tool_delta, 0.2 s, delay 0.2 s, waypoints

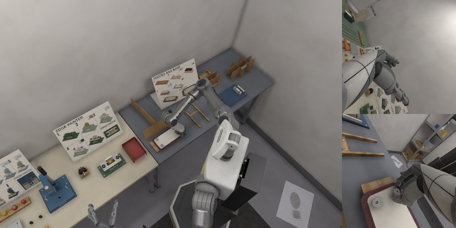R 141 1690 922, 0 100 0, 96 0 -27, 25, tips 15 30 135, 26 71 135, 6 71 135, -11 43 71. L -272 1248 279, -19 -17 97, 98 -2 19, 104, tips 9 10 133, 25 -112 135, 7 -113 135, -11 -113 131. Base. Camera 1735, 4 84 54, 100 -4 0

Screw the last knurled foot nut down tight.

R500500500500500501488t501507500i500495500m500495500r500500500 L500501500500500500500 B500500500
